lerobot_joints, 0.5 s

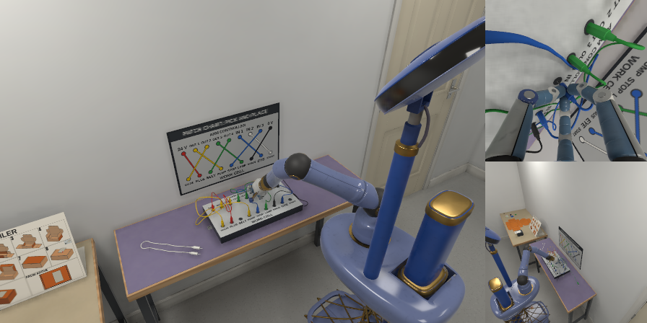R joints -54 57 -41 106 -28 -8 76, 647 144 80, 67 -11 -74, 73 -12 68, 8, tips 0 -10 144, 11 5 145, -13 4 146. Torso joints 594. Base. Camera -402 878 1157, 69 -44 -57, -57 -82 -6
{"j1.pos": -53.8, "j2.pos": 56.9, "j3.pos": -41.5, "j4.pos": 105.6, "j5.pos": -27.9, "j6.pos": -8.4, "j7.pos": 76.1, "grip.pos": 5, "thumb_x.pos": 0.0, "thumb_y.pos": -9.7, "thumb_z.pos": 144.2, "index_x.pos": 11.4, "index_y.pos": 4.6, "index_z.pos": 145.4, "middle_x.pos": -12.7, "middle_y.pos": 4.5, "middle_z.pos": 145.7, "t1.pos": 593.7, "forward.pos": 0.0, "left.pos": 0.0, "turn_left.pos": 0.0}

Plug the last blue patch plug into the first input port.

{"j1.pos": -53.7, "j2.pos": 57.1, "j3.pos": -41.4, "j4.pos": 105.4, "j5.pos": -27.9, "j6.pos": -8.4, "j7.pos": 76.1, "grip.pos": 0, "thumb_x.pos": 0.0, "thumb_y.pos": -9.2, "thumb_z.pos": 143.5, "index_x.pos": 4.7, "index_y.pos": 3.2, "index_z.pos": 142.8, "middle_x.pos": -5.7, "middle_y.pos": 3.1, "middle_z.pos": 142.9, "t1.pos": 593.6, "forward.pos": 0.0, "left.pos": 0.0, "turn_left.pos": 0.0}
